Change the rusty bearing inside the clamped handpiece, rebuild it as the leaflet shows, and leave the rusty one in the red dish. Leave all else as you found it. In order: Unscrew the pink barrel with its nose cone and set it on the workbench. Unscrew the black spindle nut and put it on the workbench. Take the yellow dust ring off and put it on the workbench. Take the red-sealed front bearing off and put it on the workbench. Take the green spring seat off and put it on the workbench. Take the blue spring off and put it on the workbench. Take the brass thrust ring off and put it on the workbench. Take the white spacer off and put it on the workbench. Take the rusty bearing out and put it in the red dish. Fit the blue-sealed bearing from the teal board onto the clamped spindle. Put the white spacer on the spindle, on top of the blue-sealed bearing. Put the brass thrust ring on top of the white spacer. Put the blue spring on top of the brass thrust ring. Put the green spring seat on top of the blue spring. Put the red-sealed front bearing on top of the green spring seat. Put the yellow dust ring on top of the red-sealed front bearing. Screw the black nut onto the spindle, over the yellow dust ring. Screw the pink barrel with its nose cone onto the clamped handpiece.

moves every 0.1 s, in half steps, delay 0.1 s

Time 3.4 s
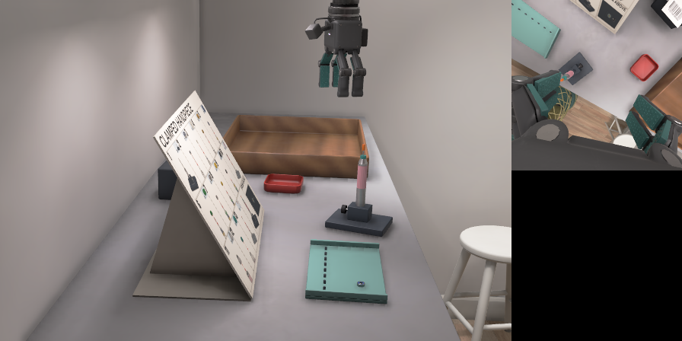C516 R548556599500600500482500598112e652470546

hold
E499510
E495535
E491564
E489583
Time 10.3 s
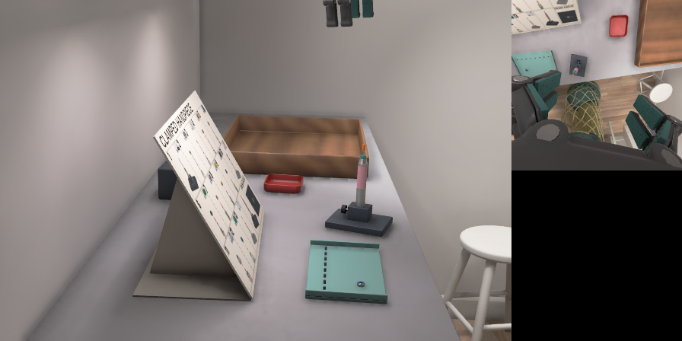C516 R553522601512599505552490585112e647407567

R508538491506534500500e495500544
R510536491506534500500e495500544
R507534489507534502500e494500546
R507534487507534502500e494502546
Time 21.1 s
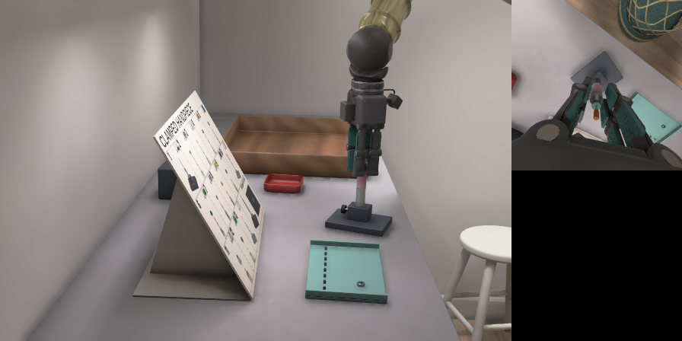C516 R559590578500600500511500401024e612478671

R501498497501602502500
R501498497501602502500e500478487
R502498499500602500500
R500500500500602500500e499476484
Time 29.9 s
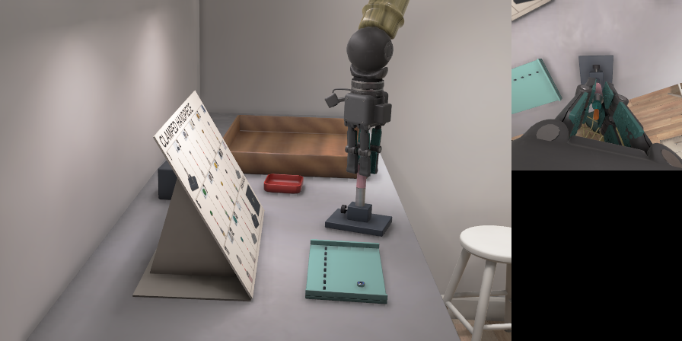C516 R559590578500600500559500581014e612439633

R501498496500386500500e499556576
R501498497499388498500
R502498499497390499500e501554563
R501498497499390498500e500552554
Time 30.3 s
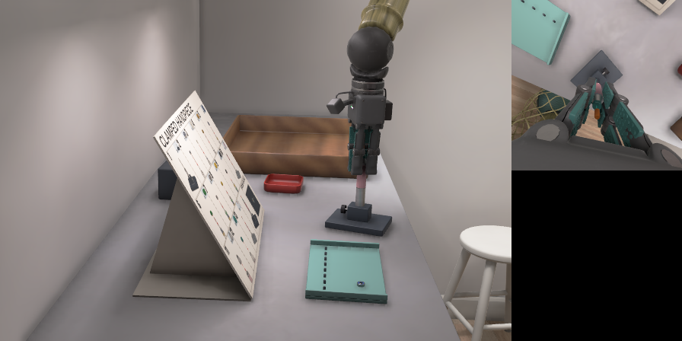C516 R559590578500600500479500598014e612450648

R501498497499390498500
R501498497499394498500e501544542
R501498497499396498500
R501498497499396498500e500538534
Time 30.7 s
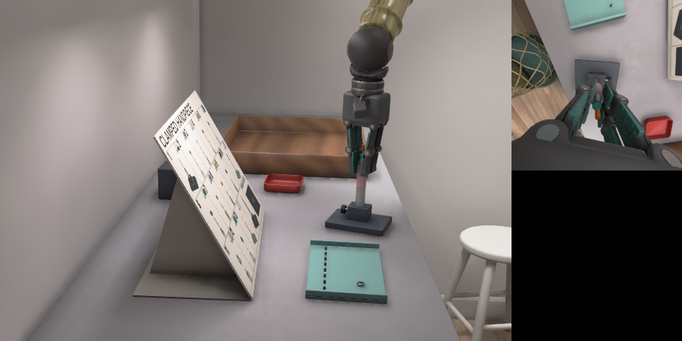C516 R559589578500600500420500560014e612460658

R501498497500396500500
R501498497499398498500e500536527
R502498499499398498500
R502500499499398498500e501530523
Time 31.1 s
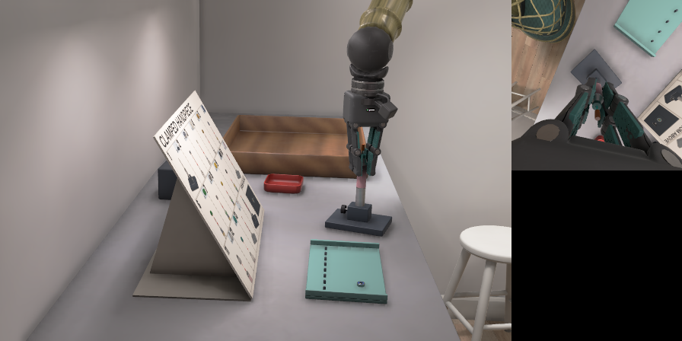C516 R559589578500600500403500476014e612468664

R502500499499398498500
R502500499499398498500e502526518
R502500499499398498500
R502500499499398498500e501526516
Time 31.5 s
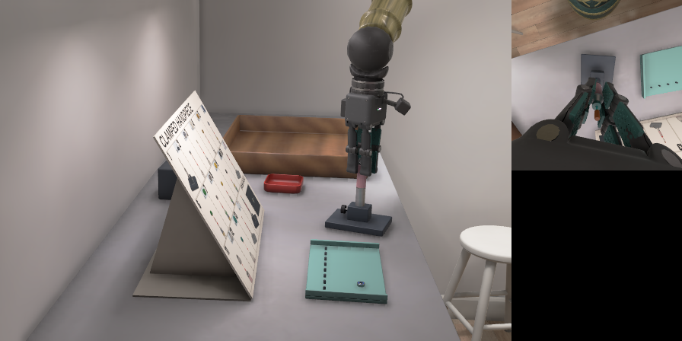C516 R559589578499600500448500414014e613473668

R501500497501400497500
R501500497501400497500e497522511
R502500499499410498500
R502500499500448500500
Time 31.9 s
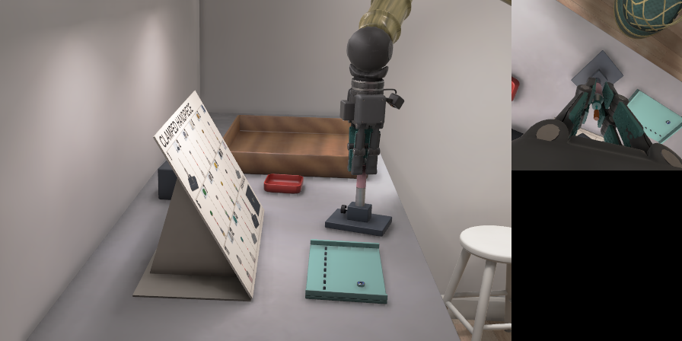C516 R559589578500600500513500401014e613478671

hold
hold
R502500499500500500510
hold
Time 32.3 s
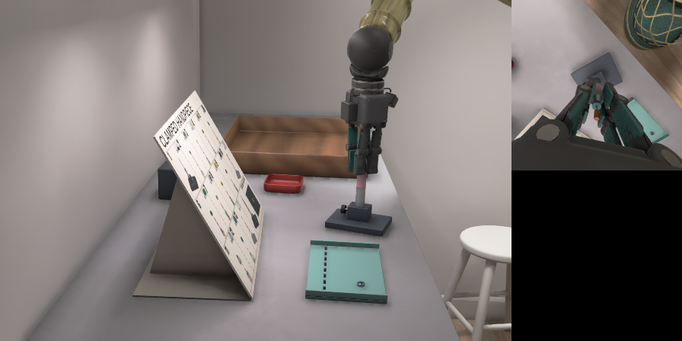C516 R559589578499600500536500407015e613479672

hold
R499498498
R499498498500502500500
R499498498500532500500
R500500500500574500500e497490490
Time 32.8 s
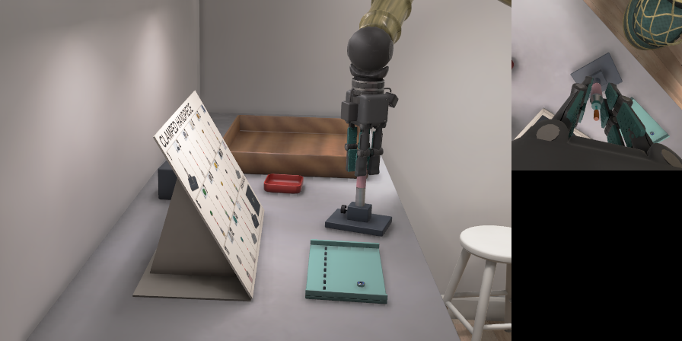C516 R559589578500600500535500406024e613479672

R500500500500596500500
R501498497500600500500e498482488
R501498497500602500500
R502498499500602500500e502476487
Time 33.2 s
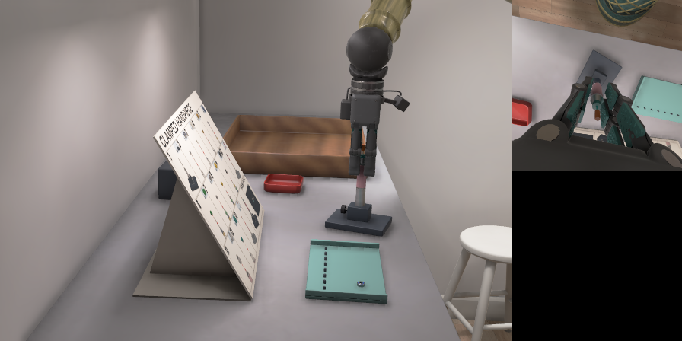C516 R559589578500600500471500404024e612476670

R500498500501602502500e501476485
R500500500501602502500e499478484
R499498498500602500500
R501500497500602500500e498474480
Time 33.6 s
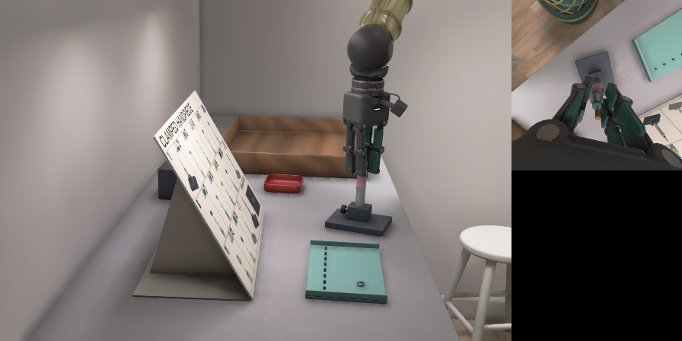C516 R559589578500600500412499452024e613471667

R501498497500602500500
R500498500500600500500e501470477
R499498498500600500500e500470475
R501500497502602499500e497468471
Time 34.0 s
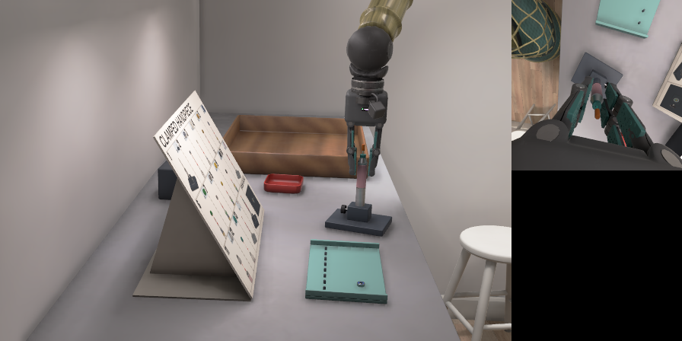C516 R559589578500600499404500528024e613464662

R499498498501606502500
R499498498501606502500e501458462
R502498499500606500500
R500500500500608500500e500456454
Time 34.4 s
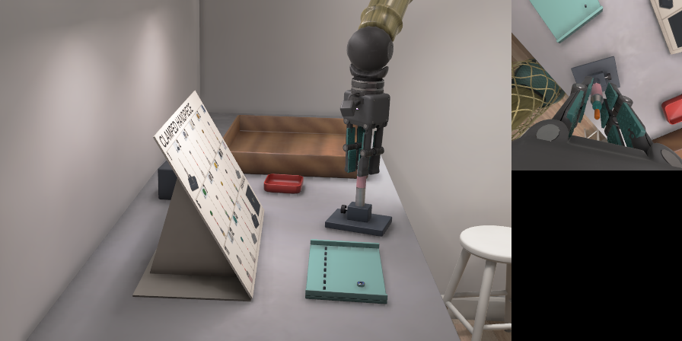C516 R559589578500600500444500583024e612456654

R499500498500610500500e498454448
R501498497500610500500e500452441
R501498497501612502500e502450432
R500498500501612502500
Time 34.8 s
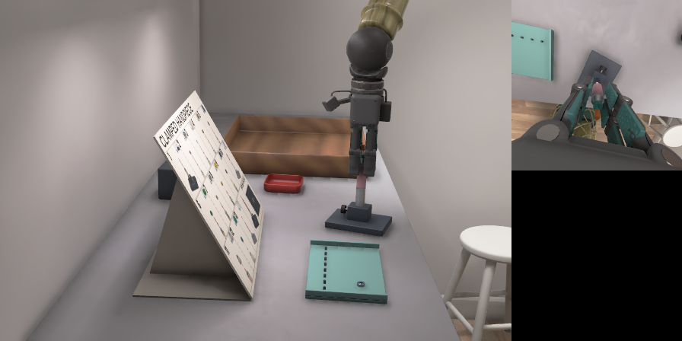C516 R559589578500600500534500594024e612446643

R500498500500612500500e500450420
R499498498500594500485
R500500500500550500500
hold
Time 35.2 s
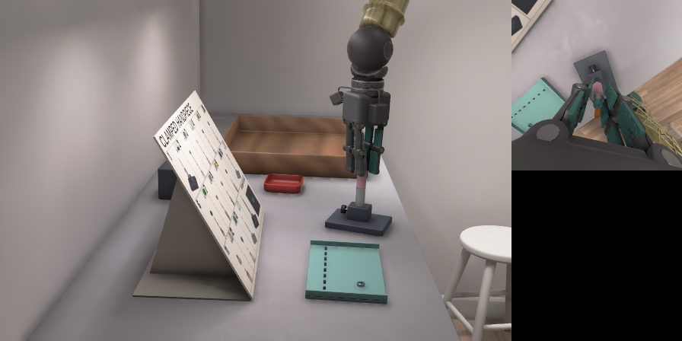C516 R559589578500600500591500541018e612435626

hold
R499498498500480500500e500510519
R501498497500436500494e500530554
R501498497500400500500e500546580
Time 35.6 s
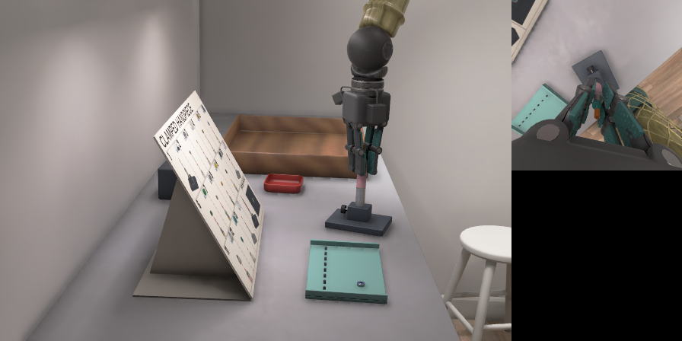C516 R559589578500600500592500540014e613435626

R501498497499386498500
R501498497499384498500e499558584
R501498496499386498500
R501498497499388498500e501556569
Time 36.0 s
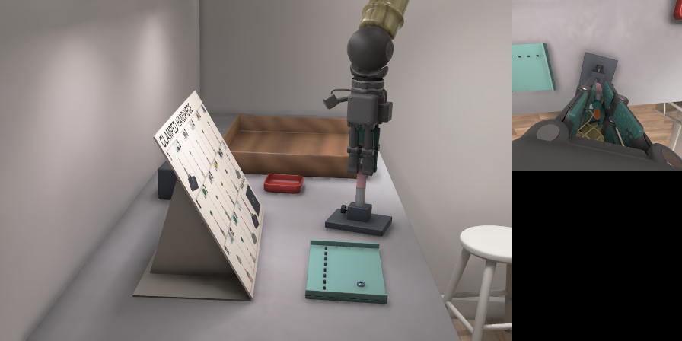C516 R559589578500600501535500594014e612445642

R501498497499388498500
R501498497499390498500e500552554
R501498497499392498500
R501498497499394498500e501544542
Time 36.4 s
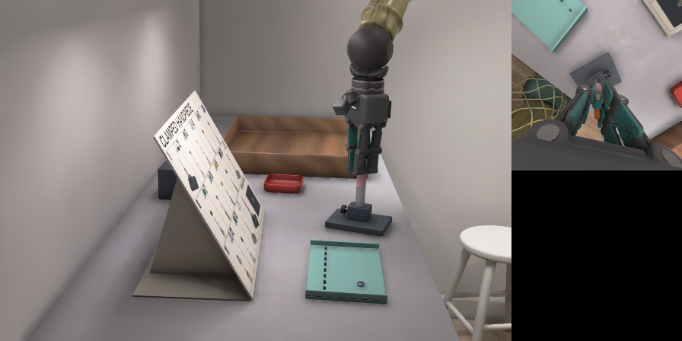C516 R559589578500600500463500593014e612456655

R501498497499394498500
R501498497499394498500e500540534
R501498497499394498500
R501498497499396498500e500536527
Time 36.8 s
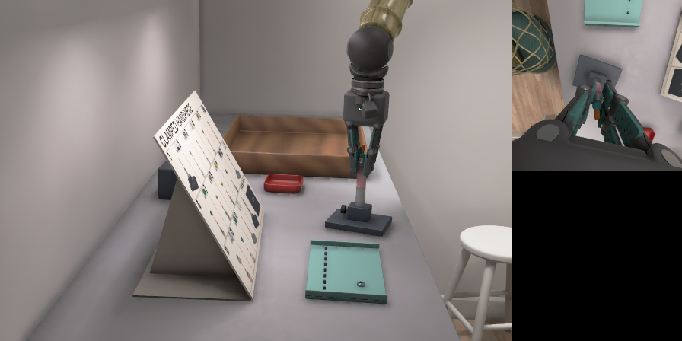C516 R559589578500600500404500528014e612465662

R501498497499396498500
R502498499499396498500
R502496499499396498500e502528520
R502496499499396498500
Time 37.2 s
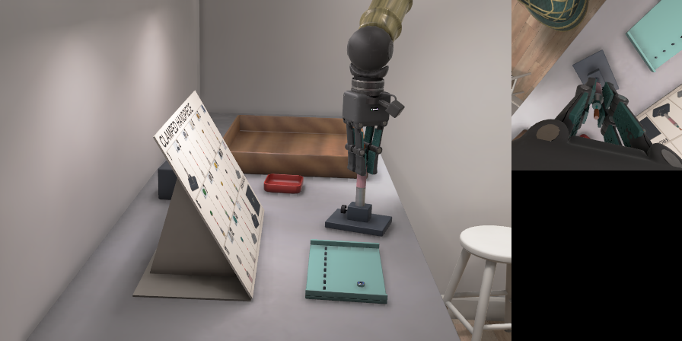C516 R559589578499600500413500451014e613471667

R502496499499396498500e501526516
R501496497499398498500
R501496497501400497500e498524513
R501496497501400497500
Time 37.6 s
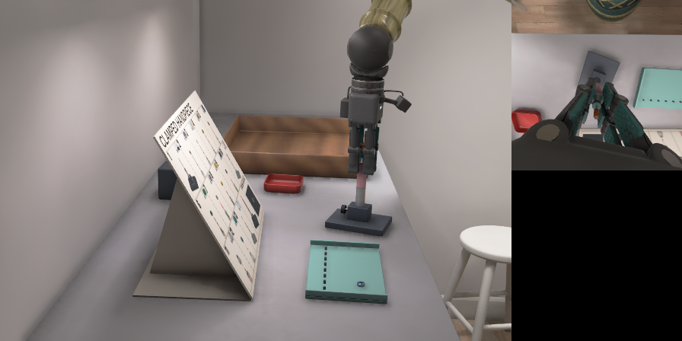C516 R559589578500600500473500404014e613476670

R500498500499400498500
R500500500500422500500
R502500499500464500500
R501498497500492500500
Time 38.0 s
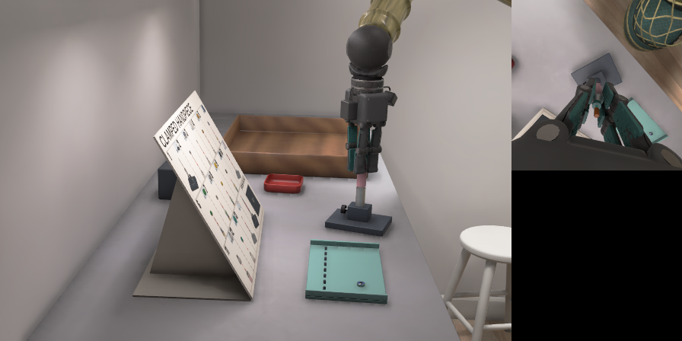C516 R559589578500600500541500409014e613480672

hold
hold
hold
R500488500
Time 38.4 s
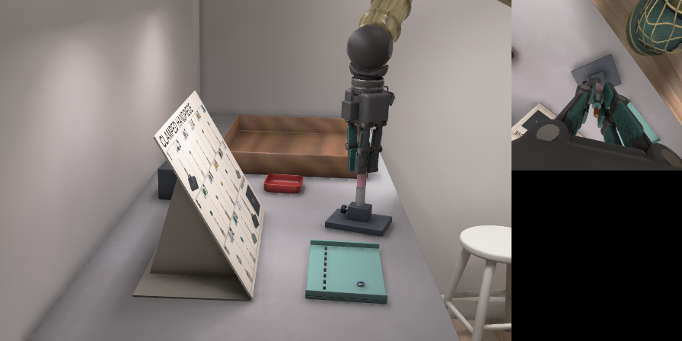C516 R559589578500600500545500411014e613480672

R502472499e511500509
R502458499
R502448499
R499442498
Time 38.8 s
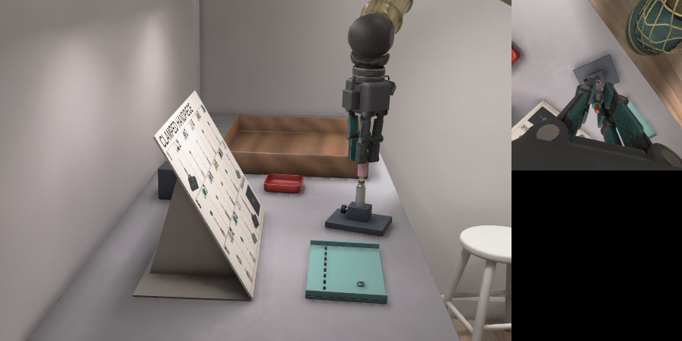C516 R559582578500600500545500411014e615479674

R501444502500502500500
R506456519500518500500
R510470539499540498500e541510535
R511484549500570500500e543514537
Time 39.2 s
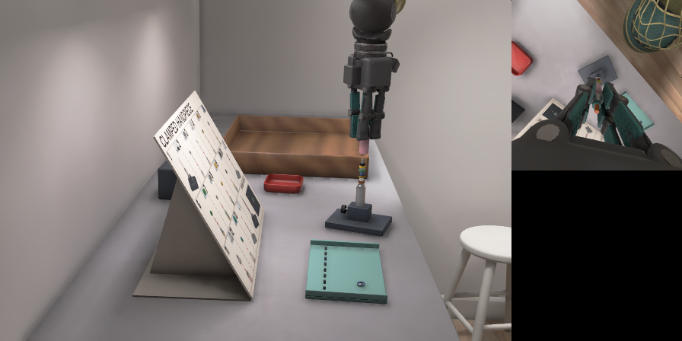C516 R559572580499600500539500408014e621476676

R512496551502592499500e539512532
R510500545502602499500e538508528
R511500541502604499500e534506523
R510504539502602499500e531506519
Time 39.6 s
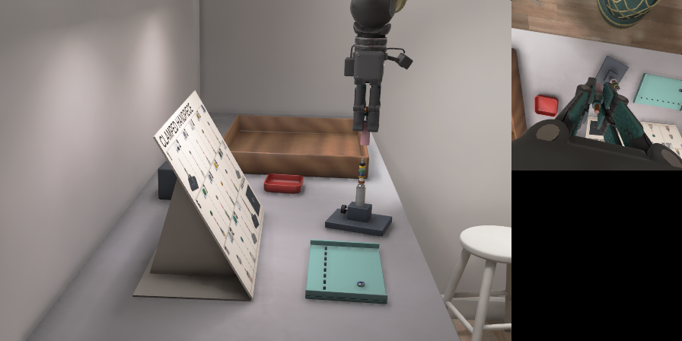C516 R562570591500600499467499406014e630479684

R510508537502602499500e529506518
R509512535502604499500e526508517
R508516533503604501500e524508516
R508524531503604501500e521506512
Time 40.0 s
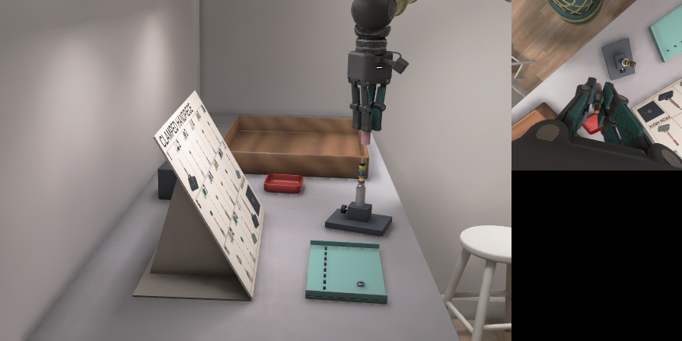C516 R564572600500600499410500457014e637482689

R507528529502604499500e516506510
R506534525500602500500e513504508
R505542523501600502500e508504506
R505556523503584501500e502512506
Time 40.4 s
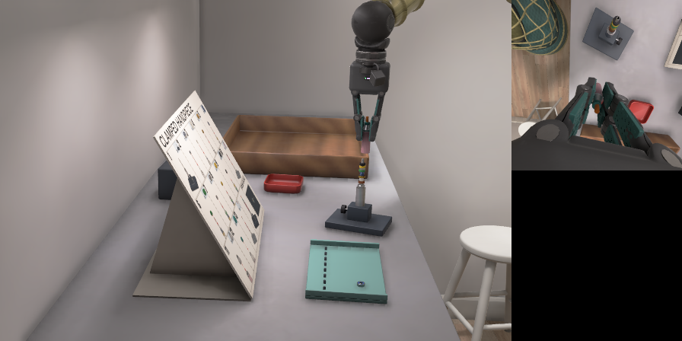C516 R565580606500600499406500533014e641483691

R505570522500564500500e495520506
R504582518500536500500e487524504
R504586513e479526500
R502578508e476522497
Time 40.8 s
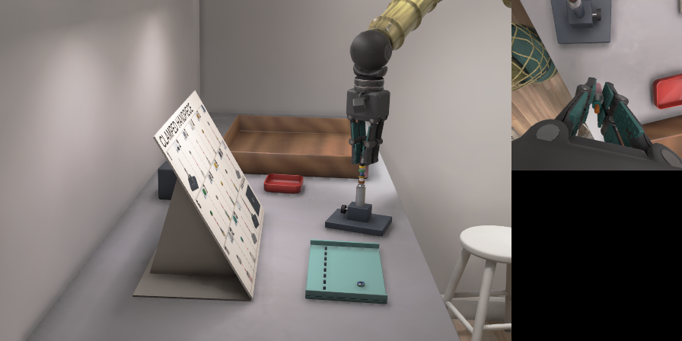C516 R566596611500600500426500568014e639487692

R501564502e478516497
R502544499e482512495
R502530499e489508497
R501516497e493504498
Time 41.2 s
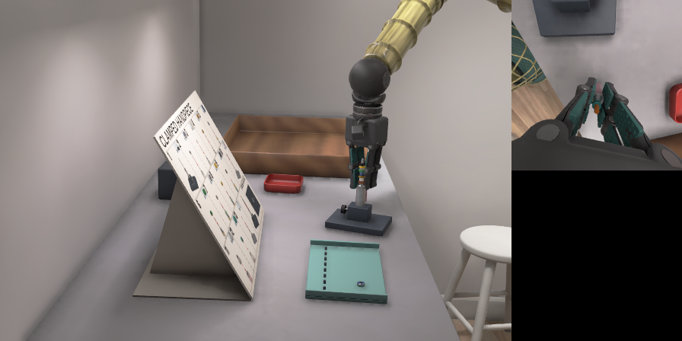C516 R566609612500600500426500567014e634491691

R501508497
hold
hold
R500500500500500500512
hold
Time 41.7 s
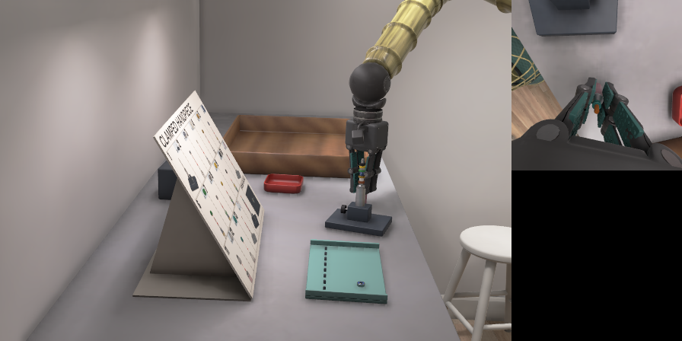C516 R566610611500600500426500567014e633491691

hold
hold
R501492497
R501480497
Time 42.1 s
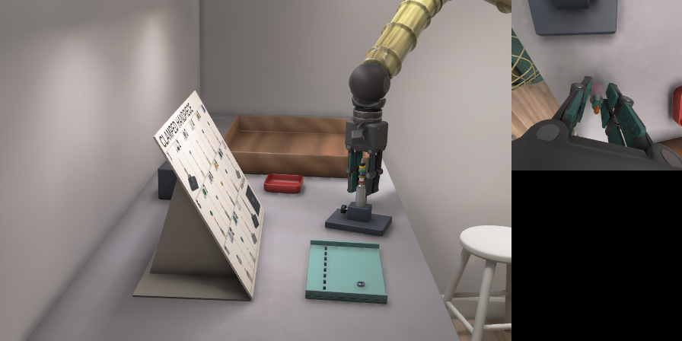C516 R566611612500600500426500567026e633492691

R499466498
R500452500e521492508
R502444499e526494511
R501442497e523490507
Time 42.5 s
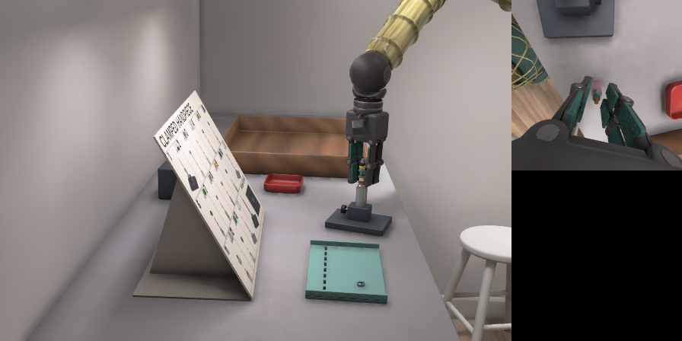C516 R566604612500600500426500567026e637490692

R499440496500500500497e520484502
R498432494e519480500
R496430482502508499500e505468490
R490434461500520500500
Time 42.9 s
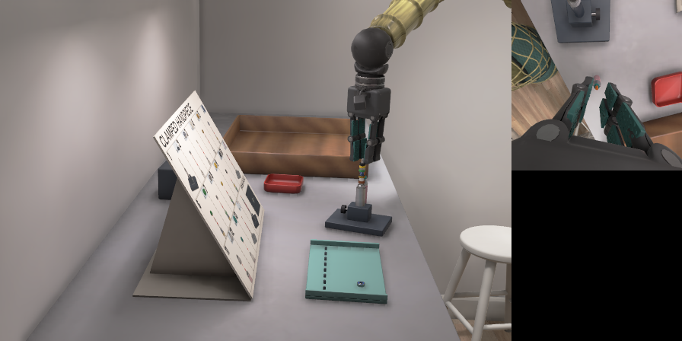C516 R566590611500600500426500567023e642487693

R485448452500542500500
R482466455500572500500e466438452
R484482463500592500500e468444453
R486490469500598500500e471448455
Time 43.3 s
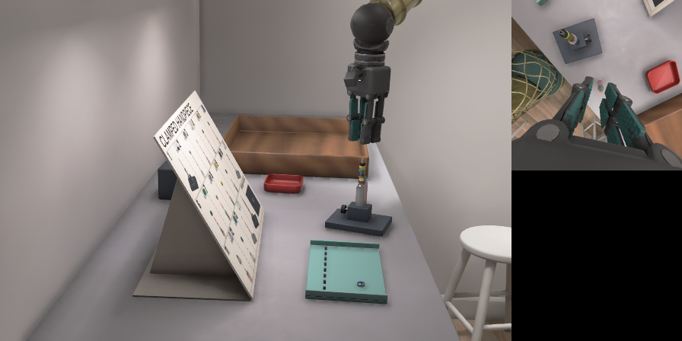C516 R563579602499600500452499588023e637475685

R488492470498598501500e476450457
R491494471498598501500e480450456
R493496473500598500500e480450452
R495496472501598502500e482448449
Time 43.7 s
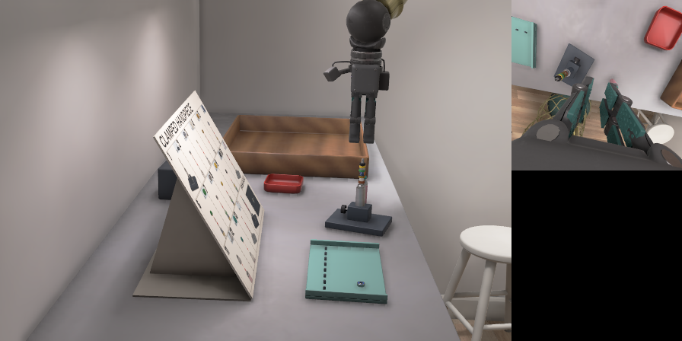C516 R561577596500600500525500597023e631463675

R497498470501598502500e482446445
R498498467499598503500e482444436
R498498461498596501500e480446431
R497498457498594501500e478446423
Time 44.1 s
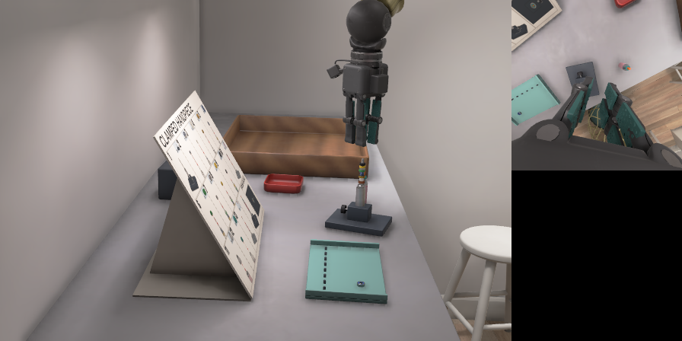C516 R560577590500600500584500554023e627450662

R496502461500574500500e478458431
R497502470500542500500e483476453
R498502480498518501500e488490476
R500504494e494498494
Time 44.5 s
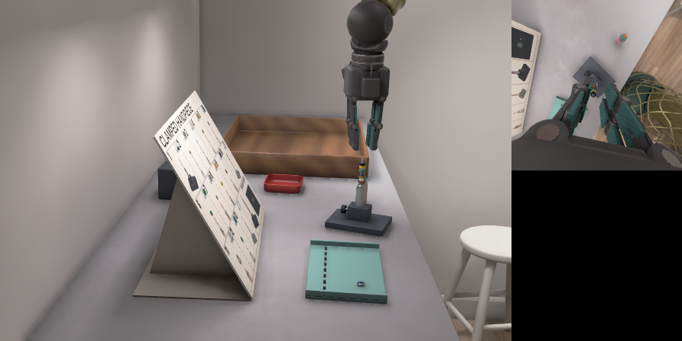C516 R559577581500600500600500503023e622441647

Re498502501
R500502500500500500500
hold
hold
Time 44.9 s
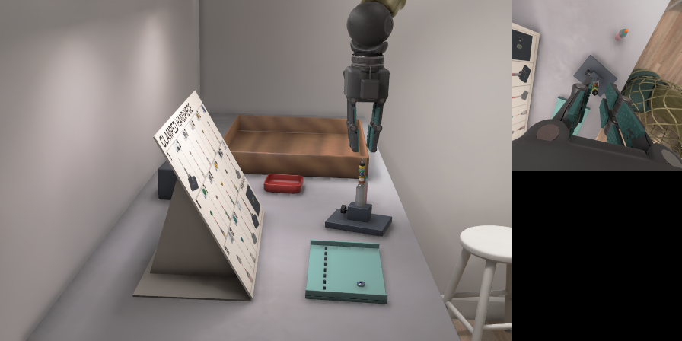C516 R559578581500600500600500500023e621441646

hold
hold
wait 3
R501516497
R501532497e481510491
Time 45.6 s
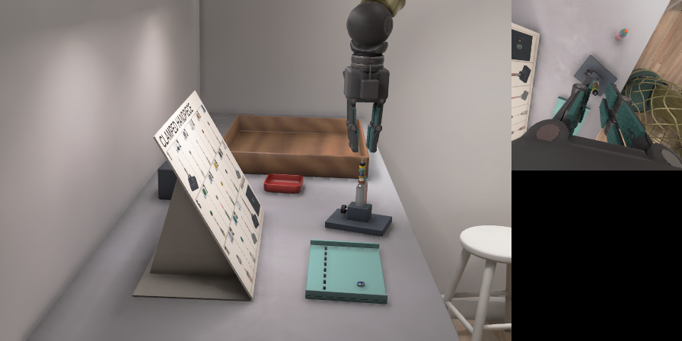C516 R559578581500600500600500500023e621441646

R500534500e479512494
R500524500e486508494
R502514499e490504495
Re495502497
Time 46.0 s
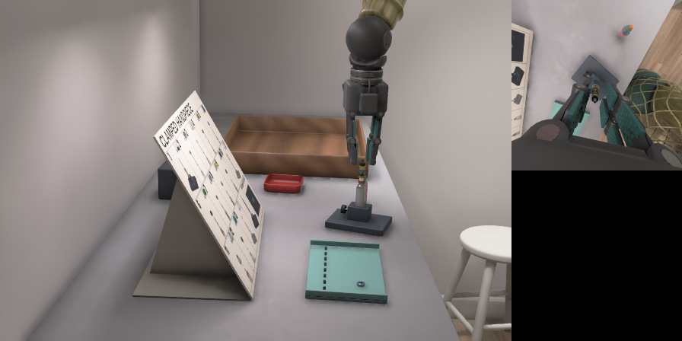C516 R559585581501600500600499500023e617443644

R499500498501500502500
hold
hold
R500500500500500500490
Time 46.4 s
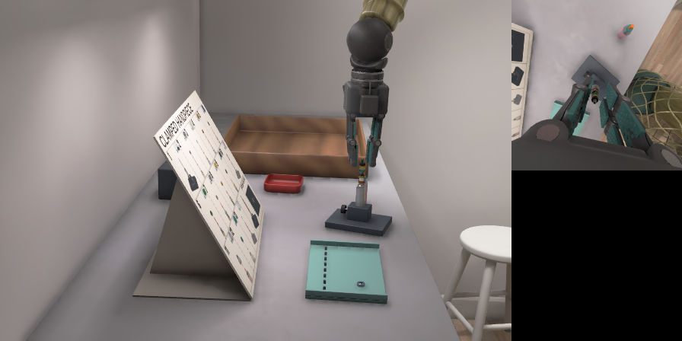C516 R559585581500600500600500500023e616443643

hold
hold
hold
R501498497500500500493
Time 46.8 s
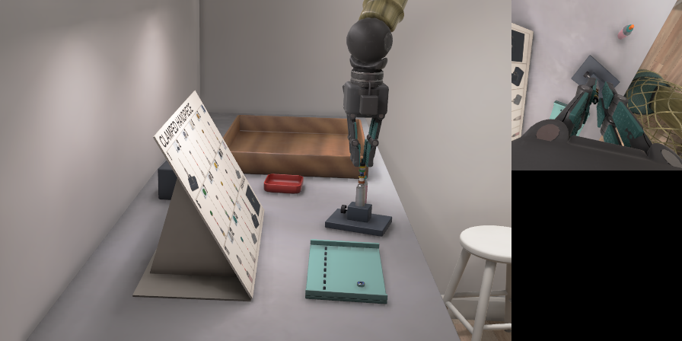C516 R559586581500600500600500500013e616443643

hold
hold
hold
hold
hold
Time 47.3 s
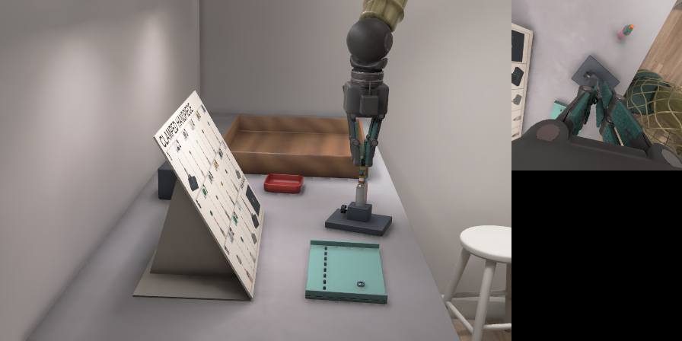C516 R559586581500600500600500500010e616443643

R497498497500452500500e498528534
R492498496499406498500e495552558
R491500497499392498500e493558559
R492498494500392500500e493554550
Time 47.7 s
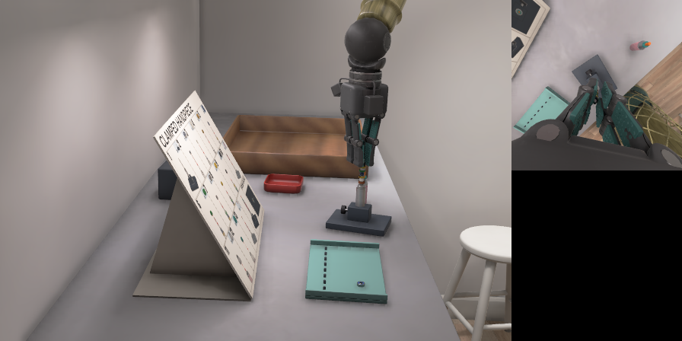C516 R558586580500600500590500543010e616448649

R493498492500392500500e492548540
R495498491500392500500e492544534
R497500490500394500500e493540530
R499500490499394498500e493538525
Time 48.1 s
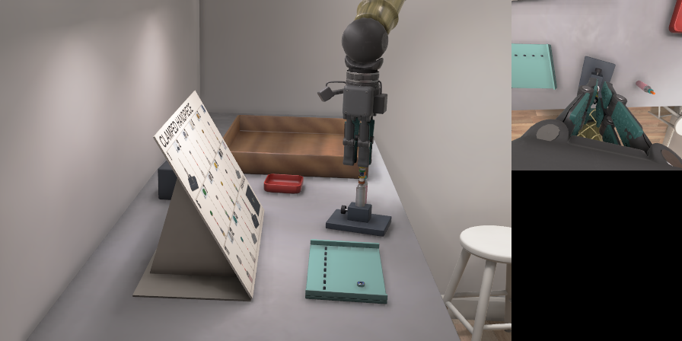C516 R556585578500600500530500596010e614458658

R501500489499394498500e495536523
R503500491500396500500e495534523
R505500490500396500500e494534521
R508500491499394498500e498528520
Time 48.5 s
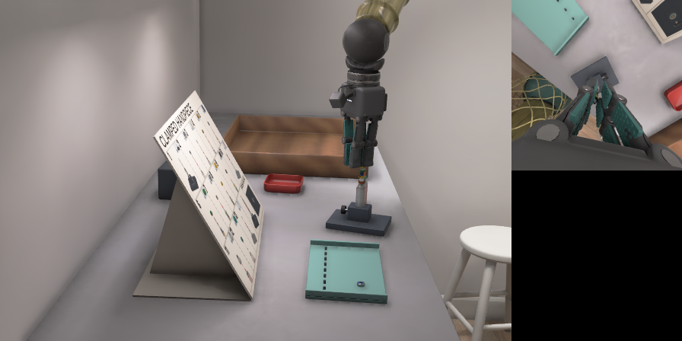C516 R556585576499600500452499588010e612466663

R510500493499394498500e499526517
R511500494499394498500e500526519
R511500496499394498500e502528518
R512500498499396498500e504526518
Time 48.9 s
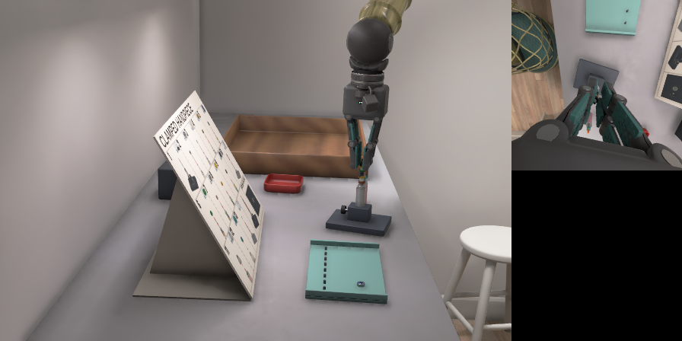C516 R558585575499600500403499525010e612472667

R513500500499398498500e504524518
R513500502501398497500e504522518
R512500505501398497500e504524518
R511500507501400497500e506524519
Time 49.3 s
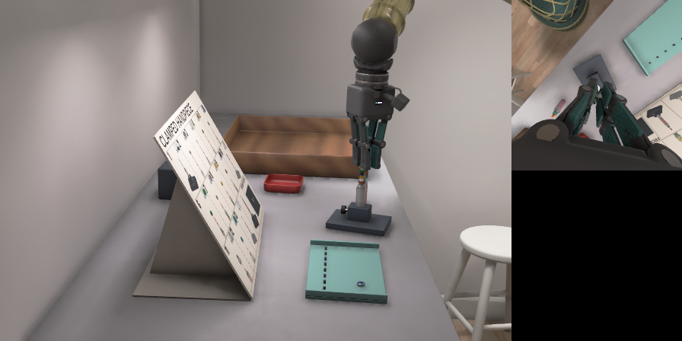C516 R560585575499600500414499449010e613477671

R509500510499400498500e510518518
R507500510499400498500e510520518
R506500511501400497500e508520518
R504500511501398497500e507520515
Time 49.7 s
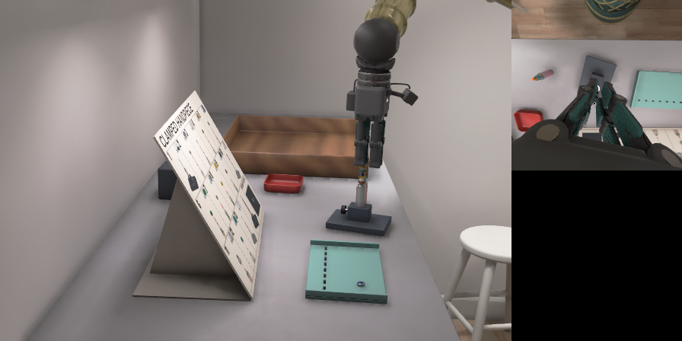C516 R561585577499600500473499404010e614482675

R503500510501400497500e507516515
R501500510502402499500e503518510
R499500509502412499500
R500500506499448498500
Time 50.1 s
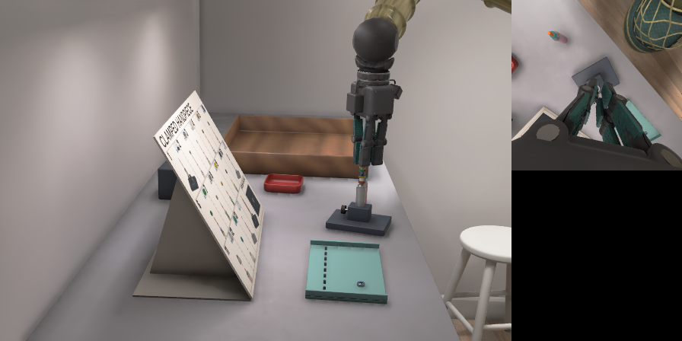C516 R561585579499600500547500411010e616486678

hold
R503500501502498499500
hold
R500500500500500500500
